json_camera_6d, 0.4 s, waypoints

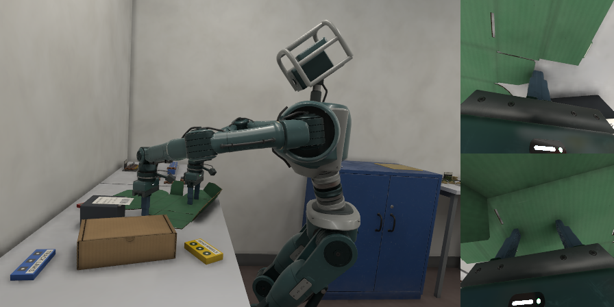R -159 196 1269, -8 99 13, -21 11 -97, 72. L -307 213 1066, -9 99 13, -22 11 -97, 0. Base. Camera 379, 8 -99 -12
{"right": {"position": [-0.159, 0.196, 1.269], "rotation": [0.974, 0.105, -0.201, -0.212, 0.106, -0.971], "gripper": 0.072}, "left": {"position": [-0.307, 0.213, 1.066], "rotation": [0.972, 0.111, -0.206, -0.218, 0.107, -0.970], "gripper": 0.000}, "base": [0.000, 0.000, 0.000]}

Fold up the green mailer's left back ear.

{"right": {"position": [-0.160, 0.212, 1.271], "rotation": [0.974, 0.102, -0.201, -0.211, 0.101, -0.972], "gripper": 0.072}, "left": {"position": [-0.298, 0.174, 1.087], "rotation": [0.972, 0.108, -0.210, -0.223, 0.116, -0.968], "gripper": 0.000}, "base": [0.000, 0.000, 0.000]}
